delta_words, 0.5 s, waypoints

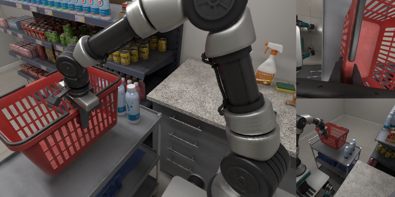R -242 480 496, -18 97 17, -78 -25 58, 19. Camera 689, -1 60 80, 100 2 0

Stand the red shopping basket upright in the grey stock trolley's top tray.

R left 14 down 95 near 4 tipaway 1 ccw 3 tipleft 1 close 19
